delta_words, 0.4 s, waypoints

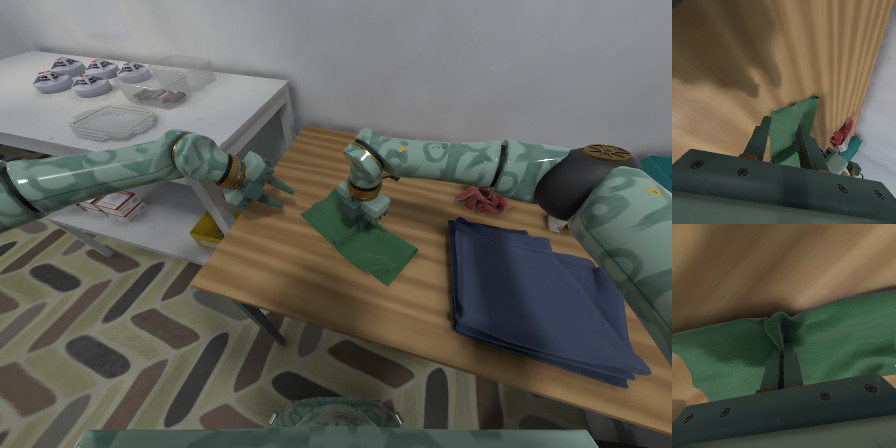R 58 451 347, 0 100 0, 71 0 -71, 3. L -130 393 393, 60 76 26, 65 -65 39, 35. Base. Head 0 52. Camera 1245, 0 79 62, 100 0 0

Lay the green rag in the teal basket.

R up 9 tipaway 0 close 3 L right 0 B500500500
